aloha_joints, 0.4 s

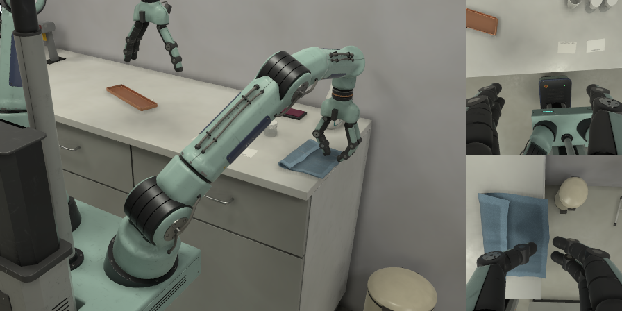R joints 13 39 7 64 -52 91 63, 686 -405 48, 0 0 -100, -4 -100 0, 27, tips 0 -25 175, 15 25 177, -15 24 177. L joints -25 17 3 78 -57 116 79, 514 140 285, 0 0 -100, 0 -100 0, 152, tips 0 92 177, 15 -91 178, -15 -91 178. Torso joints 438. Camera -684 -843 766, 77 44 -46, 51 -86 2
[-0.437, 0.292, 0.044, 1.362, -0.998, 2.026, 1.376, 1.00, 0.000, 0.092, 0.177, 0.015, -0.091, 0.178, -0.015, -0.091, 0.178, 0.222, 0.673, 0.118, 1.119, -0.899, 1.583, 1.107, 0.17, 0.000, -0.025, 0.175, 0.015, 0.025, 0.177, -0.015, 0.024, 0.177, 0.438]

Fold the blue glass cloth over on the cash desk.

[-0.437, 0.293, 0.044, 1.362, -0.998, 2.026, 1.376, 1.00, 0.000, 0.092, 0.177, 0.015, -0.091, 0.178, -0.015, -0.091, 0.178, 0.225, 0.678, 0.117, 1.124, -0.896, 1.568, 1.114, 0.20, 0.000, -0.028, 0.177, 0.015, 0.026, 0.178, -0.015, 0.026, 0.178, 0.438]
